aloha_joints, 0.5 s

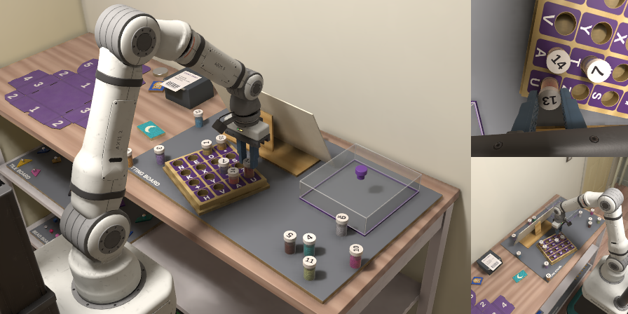R joints 2 17 116 0 47 -3, 509 -15 85, 0 0 -100, -1 100 0, 27. Torso joints 434. Base. Camera -397 -885 996, 57 58 -58, 68 -73 -5
[0.033, 0.301, 2.027, -0.003, 0.815, -0.045, 0.25, 0.434, 0.000, 0.000, 0.000]

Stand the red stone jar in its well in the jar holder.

[0.035, 0.319, 2.040, -0.002, 0.783, -0.047, 0.34, 0.434, 0.000, 0.000, 0.000]
